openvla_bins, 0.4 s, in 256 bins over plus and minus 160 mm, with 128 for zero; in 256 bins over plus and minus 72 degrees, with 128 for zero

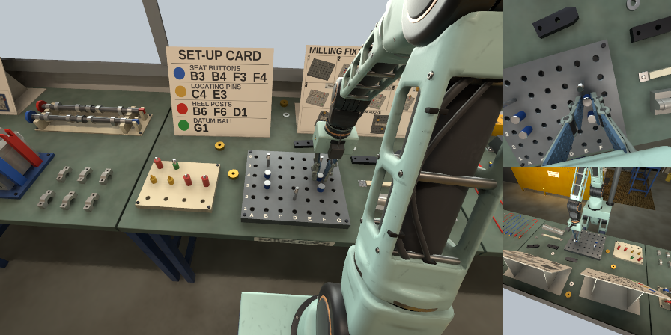R 210 20 725, 0 63 78, 100 5 -4, 19. Base. Camera 625, 0 -63 -77

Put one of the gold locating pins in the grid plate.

123 112 109 128 128 128 62 128 128 128
